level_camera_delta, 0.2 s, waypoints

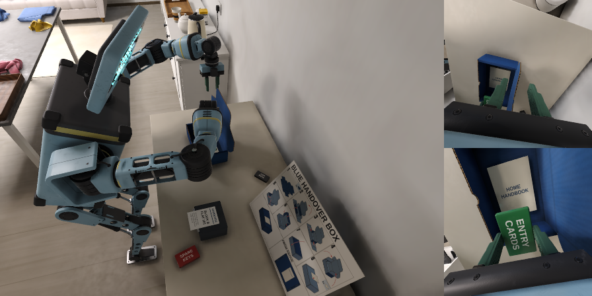R -40 876 803, 0 100 0, 96 0 29, 57. L -29 750 1068, 2 98 -18, 95 3 30, 40. Base. Camera 997, 2 75 66, 100 -3 0

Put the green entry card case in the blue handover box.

R493507525501499500494 L500500500 B500500500
